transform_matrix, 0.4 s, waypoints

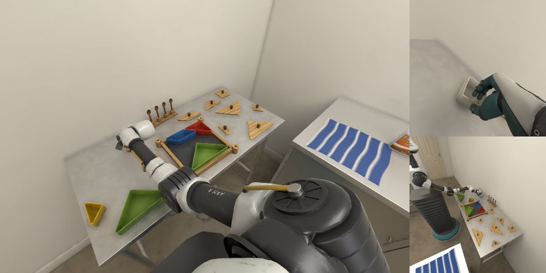R 714 -129 911, 25 5 -97, 95 19 26, 16, tips 15 31 125, 24 62 126, 6 62 126, -10 40 66, -22 39 60. Base. Head -40 46. Camera 56 -54 1530, 53 -45 -72, -64 -77 0
matrix: -0.198 0.947 0.253 0.714 0.980 0.192 0.048 -0.129 -0.004 0.257 -0.966 0.911; gripper: 0.016; thumb: 0.015 0.031 0.125; index: 0.024 0.062 0.126; middle: 0.006 0.062 0.126; ring: -0.010 0.040 0.066; little: -0.022 0.039 0.060
base: 0.000 0.000 0.000
head: -0.698 0.803

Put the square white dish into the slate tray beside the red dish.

matrix: -0.199 0.947 0.254 0.713 0.980 0.193 0.049 -0.130 -0.003 0.258 -0.966 0.896; gripper: 0.000; thumb: 0.015 0.040 0.125; index: 0.024 0.052 0.126; middle: 0.006 0.052 0.126; ring: -0.010 0.040 0.065
